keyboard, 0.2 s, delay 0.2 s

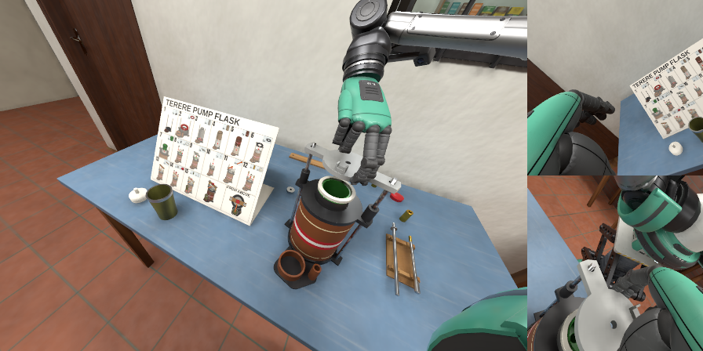R 179 181 272, -2 100 -1, -4 -1 -100, 84, tips 16 -2 125, 24 96 125, 6 98 125, -10 43 56, -22 42 51. L -455 -3 103, 10 93 35, -28 36 -89, 96, tips 15 12 123, 21 -106 124, 4 -106 125, -13 -107 122, -28 -104 102. Base. Head -19 27. Camera 468, 5 64 76, 100 -8 0

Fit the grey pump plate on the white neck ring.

R> f17 s1 x15
